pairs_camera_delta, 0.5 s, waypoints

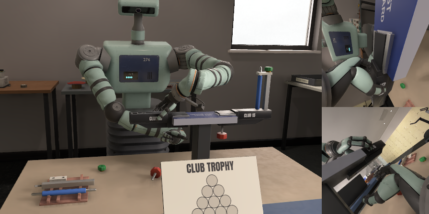R 62 119 1169, 46 8 -89, -88 -6 -46, 57, tips 13 5 105, 18 74 106, 4 74 106. L -13 34 1120, -67 74 4, 18 22 -96, 34, tips 12 -13 105, 17 -59 105, 3 -60 105. Base. Camera 498, 2 -98 -22

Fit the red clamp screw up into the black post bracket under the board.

R: position x=-64 y=+3 z=-9 rotation rx=+10.2 ry=-15.5 rz=+7.7 grip=-16 thumb thumb_x=+0 thumb_y=+7 thumb_z=+0 index index_x=+0 index_y=-10 index_z=+0 middle middle_x=+0 middle_y=-10 middle_z=+0 | L: position x=+2 y=-2 z=+0 rotation rx=+0.0 ry=+0.0 rz=-0.1 grip=-15 thumb thumb_x=+3 thumb_y=-34 thumb_z=-11 index index_x=+1 index_y=+22 index_z=-7 middle middle_x=+1 middle_y=+12 middle_z=-5 | base forward=+0 left=+0 turn_left=+0.0
